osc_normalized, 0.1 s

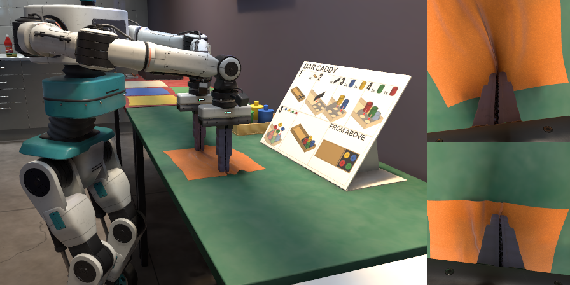R 575 -212 13, 0 0 -100, -83 -55 0, 2. L 460 -61 13, 0 1 -100, -84 -55 0, 2. Base. Camera 793 -1124 361, -25 92 -29, 96 26 1

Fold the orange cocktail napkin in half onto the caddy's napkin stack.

[0.000, 0.000, 0.000, 0.000, 0.000, 0.000, 1.00, 0.004, 0.002, 0.000, 0.000, 0.000, 0.000, 0.93, 0.000, 0.000, 0.000]
